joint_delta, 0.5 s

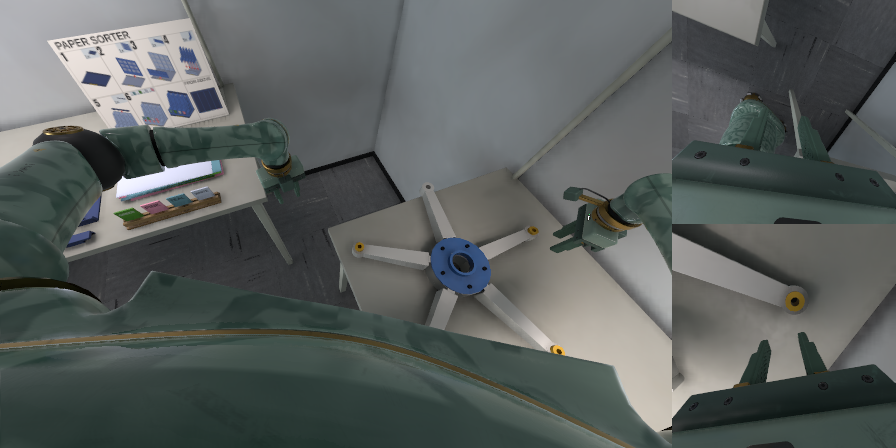R joints 35 52 -25 66 88 -103 -41, 459 -525 66, 0 0 -100, 93 -37 0, 39. L joints 68 42 -89 93 95 -88 -62, 462 222 67, 0 -1 -100, 63 -78 1, 42. Torso joints 379. Base. Camera 116 13 616, 45 9 -89, 19 -98 0

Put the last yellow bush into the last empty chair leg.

R500500500502500500501500 L499500500499499501499500 B419448426
